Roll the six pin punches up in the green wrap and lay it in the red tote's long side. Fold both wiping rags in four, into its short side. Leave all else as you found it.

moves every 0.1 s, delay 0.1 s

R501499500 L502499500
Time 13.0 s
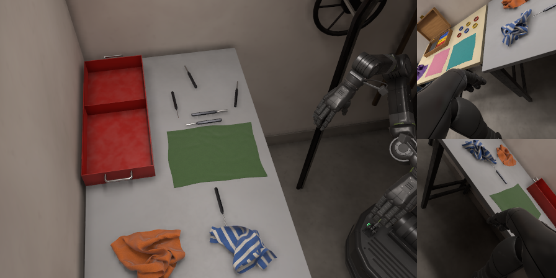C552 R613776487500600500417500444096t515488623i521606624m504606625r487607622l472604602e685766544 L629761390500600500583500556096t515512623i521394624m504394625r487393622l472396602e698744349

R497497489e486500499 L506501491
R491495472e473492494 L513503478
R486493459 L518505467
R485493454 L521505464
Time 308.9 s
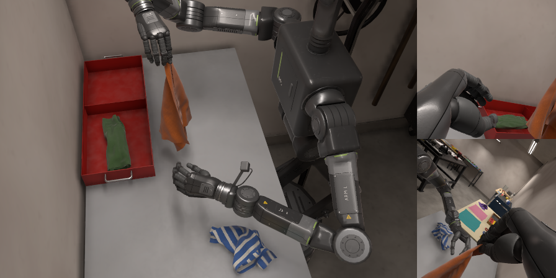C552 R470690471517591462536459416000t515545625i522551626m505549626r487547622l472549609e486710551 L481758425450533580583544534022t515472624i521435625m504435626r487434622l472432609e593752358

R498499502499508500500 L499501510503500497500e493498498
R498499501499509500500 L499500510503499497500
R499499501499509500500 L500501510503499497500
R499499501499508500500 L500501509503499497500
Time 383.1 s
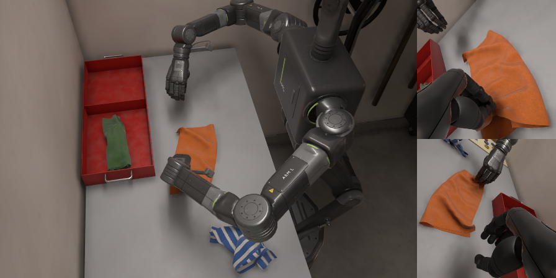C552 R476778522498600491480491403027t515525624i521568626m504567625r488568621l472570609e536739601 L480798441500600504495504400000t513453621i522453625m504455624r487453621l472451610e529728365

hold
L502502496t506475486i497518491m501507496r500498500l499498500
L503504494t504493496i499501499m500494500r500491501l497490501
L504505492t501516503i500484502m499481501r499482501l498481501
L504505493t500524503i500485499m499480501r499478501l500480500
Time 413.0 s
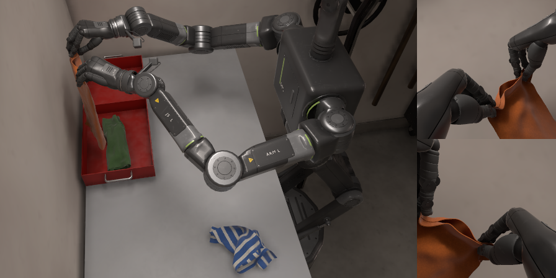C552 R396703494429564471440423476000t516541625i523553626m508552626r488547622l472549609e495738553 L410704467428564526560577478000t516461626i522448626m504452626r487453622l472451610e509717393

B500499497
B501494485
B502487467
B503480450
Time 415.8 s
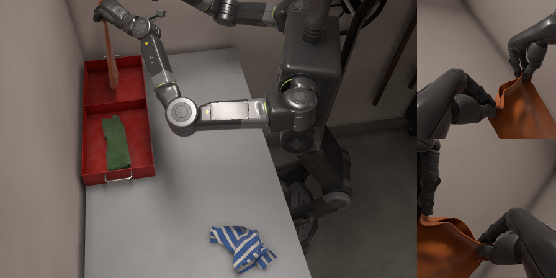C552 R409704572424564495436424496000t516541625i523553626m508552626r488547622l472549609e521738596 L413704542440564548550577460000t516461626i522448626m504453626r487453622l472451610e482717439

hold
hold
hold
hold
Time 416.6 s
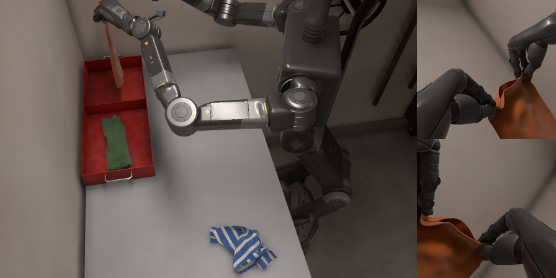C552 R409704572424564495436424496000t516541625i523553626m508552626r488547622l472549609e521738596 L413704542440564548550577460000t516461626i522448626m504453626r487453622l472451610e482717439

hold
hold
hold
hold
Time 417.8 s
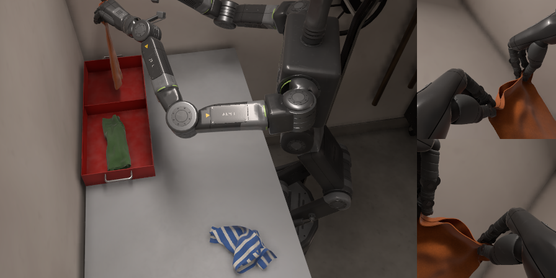C552 R409708572424564495436424496000t516541625i523553626m508552626r488547622l472549609e520745594 L413708542440564548550576460000t516461626i522448626m504453626r487453622l472451610e483731443

R501524499500500500500e496530494 L500525499e503547516
R501521499e496528494 L501521499e502541515
R502517499e494526495 L502516498e501537515
R502510498e493520495 L503510499e501532517
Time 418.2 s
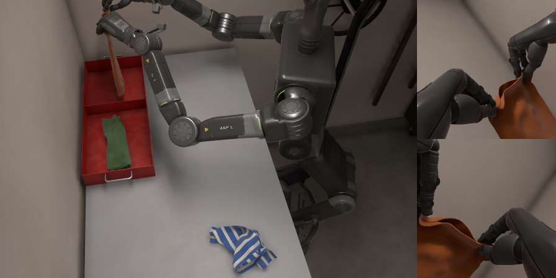C552 R408718572424565495435424496000t516541625i523553626m508552626r488547622l472549609e519757592 L413718542440564548550576460000t516461626i522448626m504453626r487453622l472451610e484749449

R502500498e495510496 L502501499e501518514
R502496499
hold
hold
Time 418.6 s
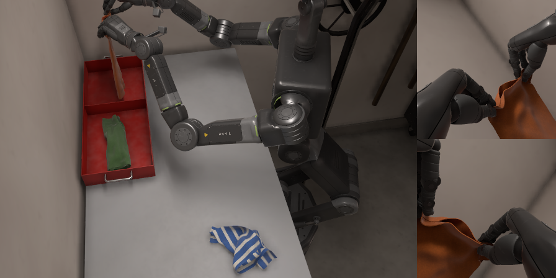C552 R409719572424564495436424496000t516541625i523553626m508552626r488547622l472549609e517759591 L413719542440564548550577460000t516461626i522448626m504453626r487453622l472451610e484753453

hold
hold
hold
hold
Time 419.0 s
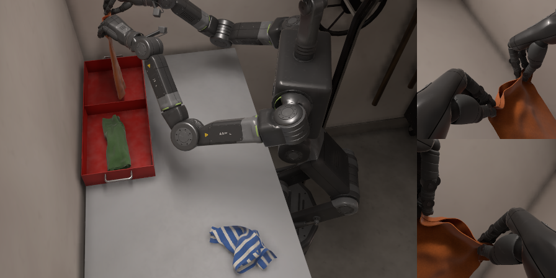C552 R409720572424565495435424496000t516541625i523553626m508552626r488547622l472549609e517759591 L413720542440564548550577460000t516461626i522448626m504453626r487453622l472451610e484754453

hold
hold
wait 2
Le498495495
Le495486486
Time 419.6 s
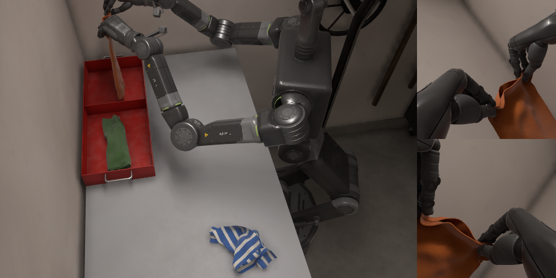C552 R409720572424565495435424496000t516541625i523553626m508552626r488547622l472549609e517759591 L413720542440564548550577460000t516461626i522448626m504453626r487453622l472451610e484753452

Le492478481
Le493476478
Le494474480
Le495473482
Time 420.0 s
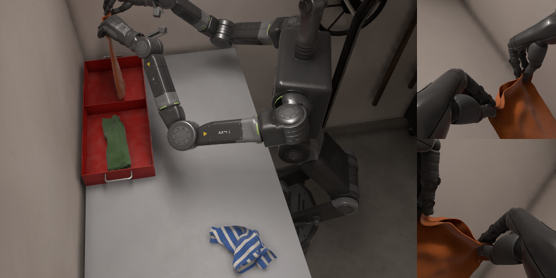C552 R409720572424565495435424496000t516541625i523553626m508552626r488547622l472549609e517759591 L413720542440564548550577460000t516461626i522448626m504453626r487453622l472451610e481744444

Le496472485
Le498479488
hold
hold
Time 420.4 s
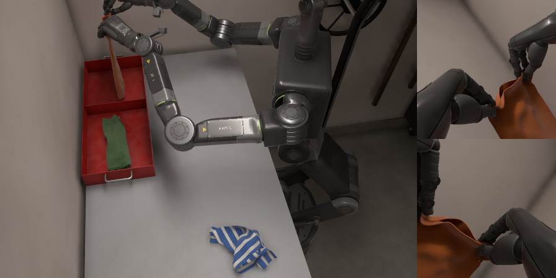C552 R409720572424565495436424496000t516541625i523553626m508552626r488547622l472549609e517759591 L413720542440564548550577460000t516460626i522448626m504453626r487453622l472451610e480736439

hold
hold
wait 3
R492499498500500501500 L493501498
R484500497500501501500 L484503497501499501500
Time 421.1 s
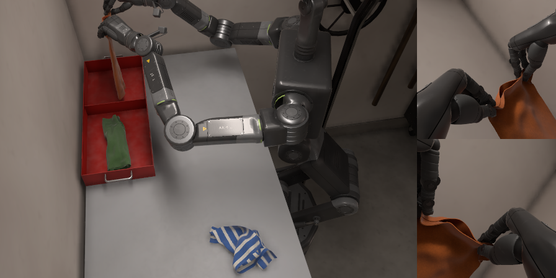C552 R408720572424564495436423496000t516541625i523553626m508552626r488547622l472549609e517759590 L412720542440564548550577460000t516460626i522448626m504453625r487453622l472451610e480736439

R478500496500501502500 L478504496
R478499497 L478504496501499501500
R479500497500501502500 L479503497
R481499497 L480504497501499502500
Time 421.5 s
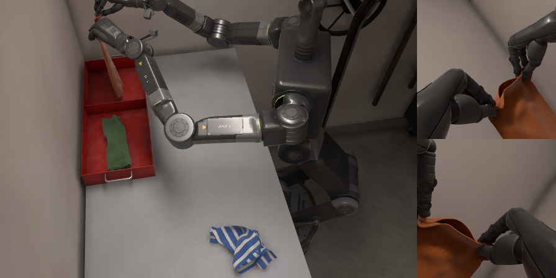C552 R398720571422563496437422497000t516541625i523553626m508552626r488547622l472549609e513755586 L403722541439563548550578461000t516460626i522448626m504453625r487453622l472451610e480736442

R481501497500501502500 L481505497
R483501498 L483506497
R489505498 L489506497
R496505499 L496507498e500501502
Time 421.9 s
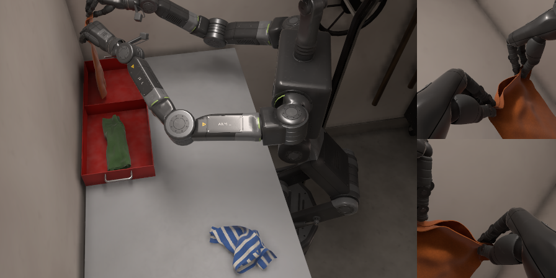C552 R391722571421562496438421497000t516541625i523553626m508552626r488547622l472549609e510752582 L395725540438562548549578462000t516460626i522448626m504453625r487453622l472451610e480736445

R503508500 L503508499e500505500
R508508501 L508508500e501508498
R515509502500500499500 L515510501500500499500
R520510502500500498500 L520510503499500499500
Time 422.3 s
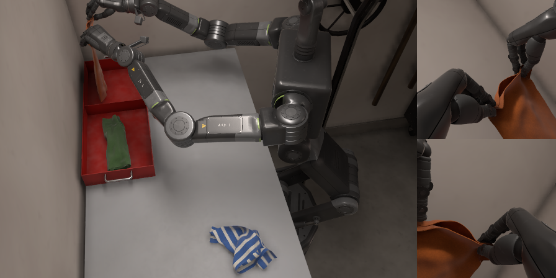C552 R393725571422562497438422497000t516541625i523553626m508552626r488547622l472549609e512756583 L398729541438562548549578462000t516460626i522448626m504453625r487453622l472451610e480739444

R523511503500500498500 L523511503498500498500
R523512503501500498500 L523511503498500498500
R523514503501500497500 L522514503498500497500
R523517503500500496500 L522517503498500497500
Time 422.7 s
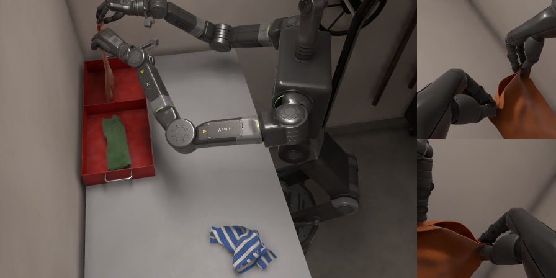C552 R402731572424564497436424497000t516541625i523553626m508552626r488547622l472549609e518763588 L407734542440565546551576460000t516460626i522448626m504453625r487453622l472451610e481744441

R523518503500500496500 L522519503498500497500
R523519503500500496500 L522519503498500497500
R522518503500500496500 L522518503498500497500e502509497
R522519503500500496500 L522518503497500497500
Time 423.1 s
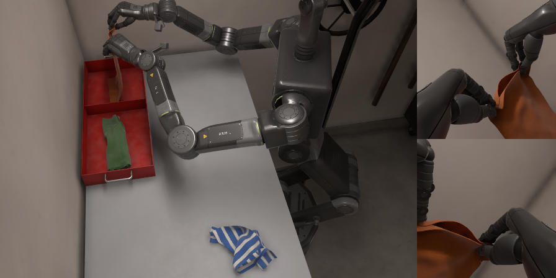C552 R411739574427568497432427497000t516541625i523553626m508552626r488547622l472549609e524770592 L415742543442569544554573458000t516460626i522448626m504453625r487453622l472451610e482749440

R522519503501500496500 L522519503497500497500
R522518503501500496500 L521519503498500497500
R521518502500500496500 L520519502498500497500
R520519502500501496500 L519519502498501497500
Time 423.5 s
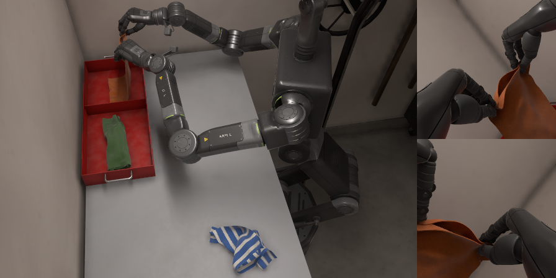C552 R420747575431572497428431497000t516541625i523553626m508552626r488547622l472549609e531776595 L424750544445572542557569456000t516460626i522448626m504453625r487453622l472451610e484754439

R519520502500501496500 L518520502497501497500
R517521502501501496500 L516520502498501497500
R517521502500501496500 L516520502498502497500
R516521502500502496500 L516520502498502497500e503507498
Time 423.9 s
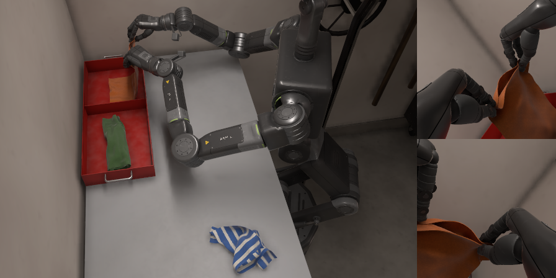C552 R427756576435576498424435498000t516541625i523553626m508552626r488547622l472549609e538781597 L430759546449576541559565453000t516460626i522448626m504454625r487453622l472451610e485759439

R517520502500502496500 L516521502497502497500e503506498
R515519501501501497500 L515519501498501497500e503507499
R510512500 L511512500
R504504499500500499500
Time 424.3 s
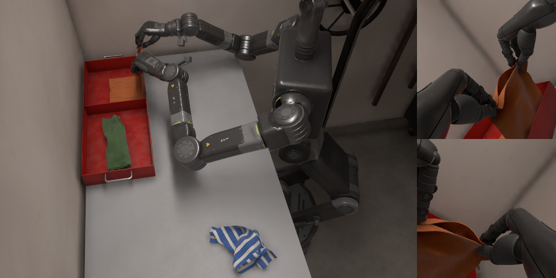C552 R433764577438578500422438499000t516541625i523553626m508552626r488547622l472549609e544784598 L436767546452579539561562450000t516461626i522448626m504454625r487453622l472451610e487761438

hold
hold
hold
hold
L501499499
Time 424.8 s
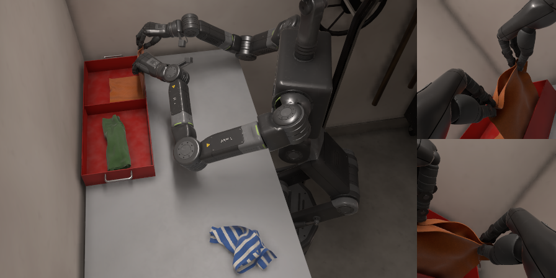C552 R433764577438579499421438499000t516541625i523553626m508552626r488547622l472549609e544784598 L436767546452579539561562450000t516461626i522448626m504454625r487453622l472451610e487761438

hold
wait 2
R491502497 L492503497499500499500
R482506496500500499500 L483507496
R476509494500500498500 L478509495499500498500
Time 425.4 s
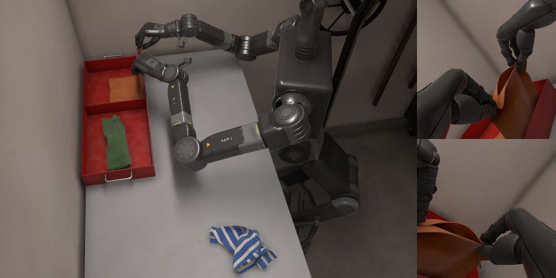C552 R430766577439579499421439499000t516541625i523553626m508552626r488547622l472549609e542784596 L433768546453579539561561449000t516461626i522448626m504454625r487453622l472451610e486761438

R475509495500500498500 L478510495499500498500
R476509495501500498500 L479509495498500498500
R477510495501500498500 L480510495
R478511495500500498500 L481510496499499499500
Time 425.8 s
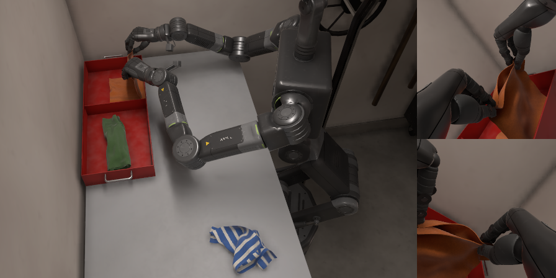C552 R419770575442581500419442499000t516541625i523553626m508552626r488547622l472549609e535781592 L424773545455581537563558448000t516461626i522448626m504454625r487453622l472451610e486759439

R479512495500500497500 L481512496498498498500
R479512495500499497500 L481511496498498498500
R478512495500499498500 L480511495498499498500e497493507
R479514496500500498500 L481513495499499498500e497493507
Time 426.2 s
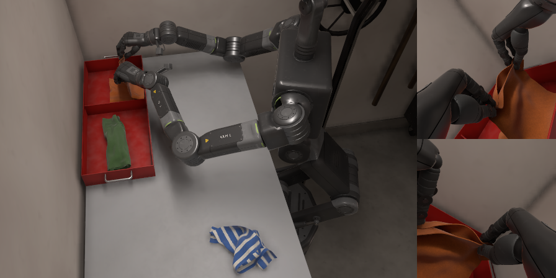C552 R410776574445584499416445498000t516541625i523553626m508552626r488547622l472549609e528778588 L416778543457584534565555448000t516461626i522448626m504454625r487453622l472451610e485758442

R480513496500500498500 L482512496499498498500
R483513496501499497500 L485512496498498498500
R486512497501499497500 L488510497498499498500
R488512497500500497500 L489510497498500498500
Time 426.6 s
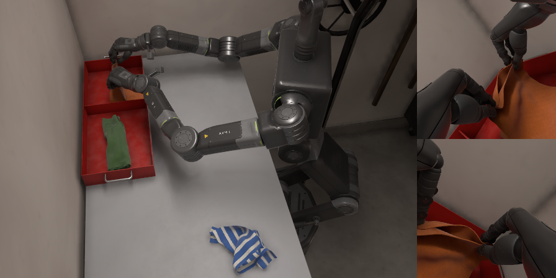C552 R402782573449586499414449497000t516541625i523553626m508552626r488547622l472549609e523775584 L409784542459586531568552448000t516460626i522448626m504454625r487453622l472451610e485756446

R488513497500500498500 L490510498498500497500
R489513497500500497500 L490511497498499497500
R489513498501499497500 L490511498498499498500
R489513498501499497500 L491511497498499498500
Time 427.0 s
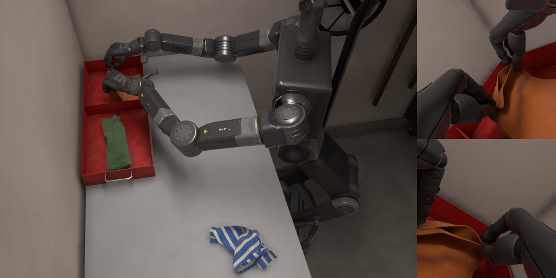C552 R397788572452588498412452497000t516541625i523553626m508552626r488547622l472549609e519771581 L404789542462588529570548447000t516459626i522447626m504454625r487453622l472451610e484754450

R489513497 L491510497499499498500
R494507498500500499500 L495505498
L498501498
R501498500 L501498499499500500500
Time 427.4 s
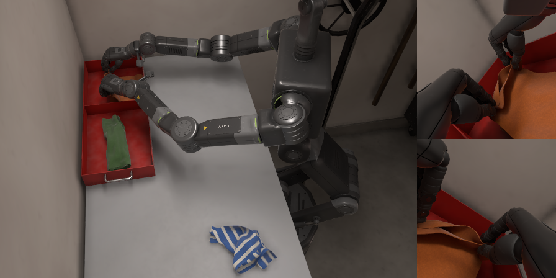C552 R394792571454589498411454496000t516542625i523553626m508552626r488547622l472549609e516768578 L401792541463589527572546447000t516459626i522447626m504454625r487453622l472451610e484754452

hold
L502498499500500500500
R501499499
L501499499
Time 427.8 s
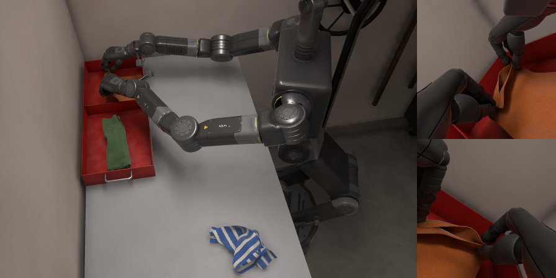C552 R394792572454589498411454496000t516542625i523553626m508552626r488547622l472549609e516768578 L402792541464589527572545447000t516459626i522447626m504454625r487453622l472451610e484754452

hold
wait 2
Rt505541476i496475488m497487493l500501500 L501499499t505456476i496527487m501510494r500499500
R499499499t503525487i497486494m496495496r499507501l499507501 L500499499t502472487i497515493m501500497r499492501l499495500
Rt500499497i498505499m497508499r499516501l498516501 L499499499t500500497i499495499m500484501r500486501l499485501
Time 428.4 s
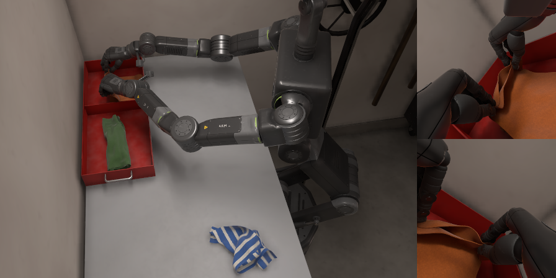C552 R394792571454589498411454496000t516541625i522553626m509552626r488547622l472549609e515768578 L401792541463589527572545447000t516459626i522447626m505453625r487453622l472451610e484754453

R498498499t499483500i499514500m497515500r499520500l500520500 L499499498t498516499i499487500m499481501r499479500l500482500
R499499499t500481500i499514498m498515499r501515500 L499499498t498520499i500486499m499485500r501484499l501482500
R499498498t500482501i500515499m498512500r501509499 L499499499t499519500i500486499m500488500r501491499l501490499
R499499498t500494500i500506500m499505500l501504500 L499499499t500508500i500494499m500494500r501497500l501495499
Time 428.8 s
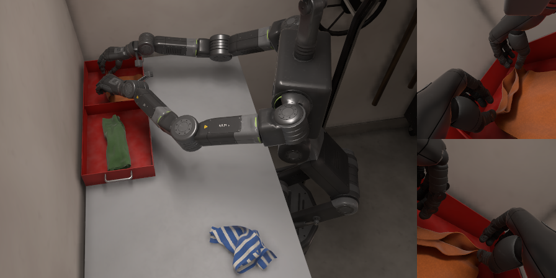C552 R393792572454589498411454496024t515527624i521566625m504567625r487568622l472569609e515767577 L400792541464589527572545447023t515472624i521434626m504435625r487432622l472431610e484753454

L500499499t500501500m500497500r500499500
R499499498i500499500 L500499498i500501500
Rt500501500m500499500 L500499499
R500498499 L499499499
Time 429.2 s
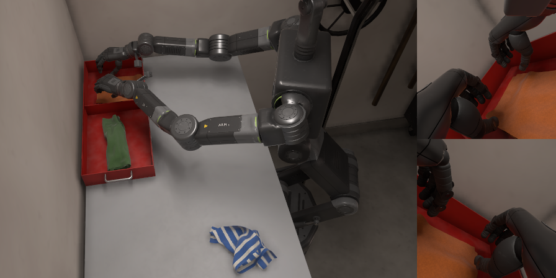C552 R392793571454589498411454496031t515524624i521570625m504570625r488570621l472572610e514766576 L400792541463589527572545447031t515476624i521430625m504431625r488430622l473428609e484753454

R499499499 L499499499
R497499499 L497498498
R495499498 L495498498
R494499498 L494498498
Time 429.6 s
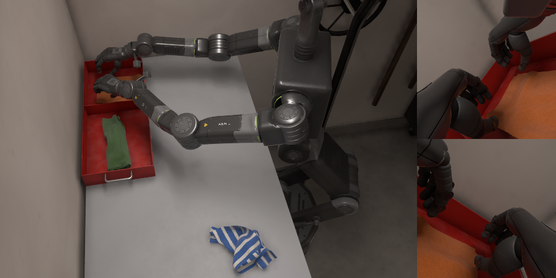C552 R391793571454589498411454496030t515524624i521569625m504569625r488570621l472572610e512764575 L398792541464589527572545447030t515476624i521431625m504431625r488430622l473428609e484752456

R493499497 L494499498
R493499497 L493498498
R494499498 L494498498
R497499498 L497498498
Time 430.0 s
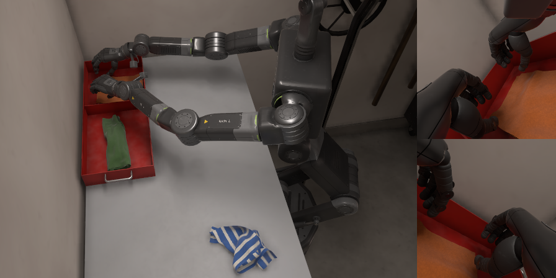C552 R387793571454589498411454496030t515524624i521569625m504569625r488570621l472572610e509759572 L395792540464589527572545447030t515476624i521431625m504431625r488430622l473428609e485750459

hold
hold
hold
hold
L502499499
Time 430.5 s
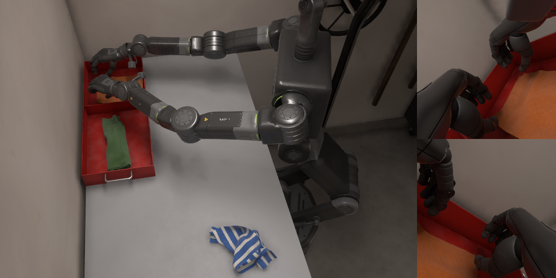C552 R387793570454589498411454496030t515524624i521569625m504569625r488570621l472572610e508758571 L394792540464589527572545447030t515476624i521431625m504431625r488430622l473428609e485750460

hold
R503498500
R504498500
hold
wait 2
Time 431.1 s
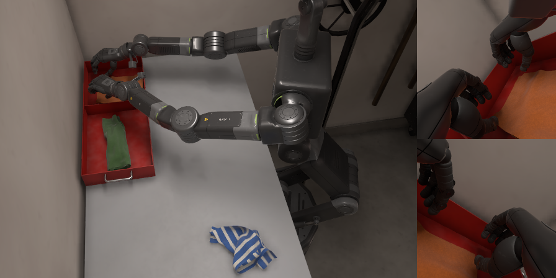C552 R387793571454589498411454496030t515524624i521569625m504569625r488570621l472572610e509759572 L394792540464589527572545447030t515476624i521431625m504431625r488430622l473428609e485750460

R505500494500500498500t500503500i500498500m500497500r500498500l500497500 L507486496
R508501490500501496500t500505500i500496500m500495500r500495500l500495500 L512474493
R510502487500501495500m500495500 L515466491e493489471
R510502487501501495500t500504500i500496500m500495500r500495500l500494500 L516468491
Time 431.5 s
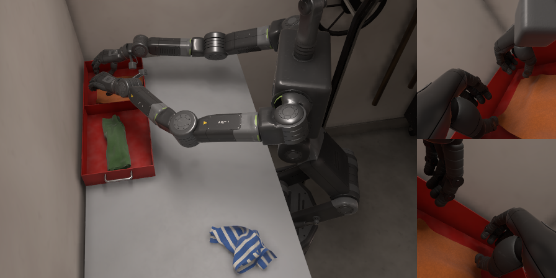C552 R389794568458591499409458497022t515528624i521566625m504565625r488566621l472568610e510761572 L397785538463589527572546447030t515476624i521431625m504431625r488430622l473428609e483748452

R509502488501501496500t500504500i500496500m500495500r500495500l500494500 L517468488
R509503489500501496500t500504500i500496500m500495500r500495500l500494500 L519471484499499499500
R508503491t500504500i500496500m500494500r500495500l500495500 L524473477499498498500
R507501492500500498500t500504500i500496500r500495500 L528477472499497497500
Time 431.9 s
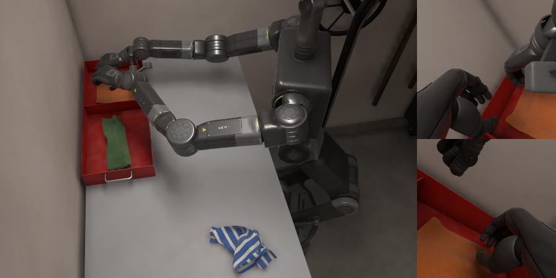C552 R392796563463593499407463498012t515533624i521561625m504559626r488560622l472561610e511764571 L405773532464589526573545448030t515476624i521431625m504431625r488430622l473428609e481745439

R506502493t500504500i500496500 L529479468499496497500
R506502492500500498500t500501500i500499500 L530479467498496497500e504490463
R506503492500501498500t501510497i500495499m500497499 L530479467498496497500
R506501493t500502500i500498500m500500499 L530479468498497497500
